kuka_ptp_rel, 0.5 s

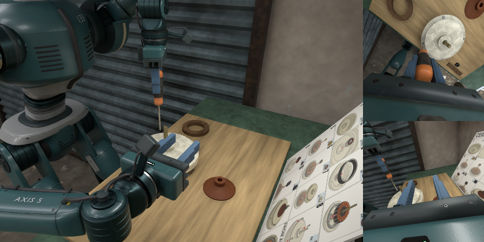R joints 55 39 -56 72 -29 65 -88, 541 -91 1022, -1 100 0, 100 1 0, 44. L joints 138 28 -124 121 -56 65 100, 349 97 1039, 1 -1 -100, 45 -89 1, 29. Torso joints 384. Base. Camera 759 -464 1318, -44 75 -49, 86 51 0

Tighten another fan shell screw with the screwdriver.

L: PTP_REL {A1 3.24, A2 -2.70, A3 -3.56, A4 -0.24, A5 3.15, A6 -2.83, A7 23.31}
L: GRIP(0.0)
